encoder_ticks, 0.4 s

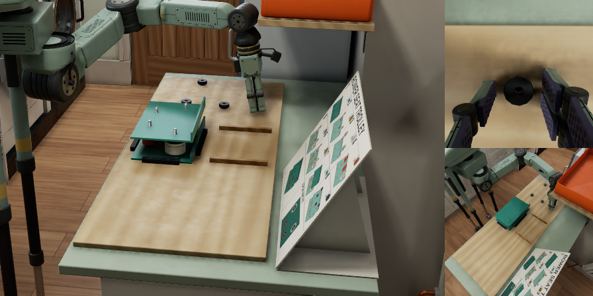R joints -69 104 85 95 79 82 -20, 767 173 37, 20 -2 -98, -13 -99 0, 46. Torso joints 618. Base. Camera 617 -1782 796, 2 91 -42, 100 -2 2
1262,3234,3018,3132,2952,2984,1820,46,618,0,0,2048

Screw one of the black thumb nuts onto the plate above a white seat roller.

1262,3233,3019,3133,2952,2984,1820,19,618,0,0,2048
